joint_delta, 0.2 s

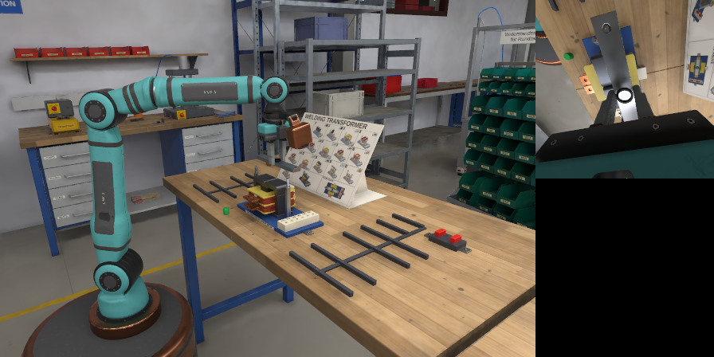R joints 52 0 90 0 90 53, 431 -465 176, 0 0 -100, 97 -26 0, 30. Base. Camera -443 -1233 495, 70 65 -31, 67 -74 -3

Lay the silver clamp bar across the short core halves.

R519482528499491478490 B500500500
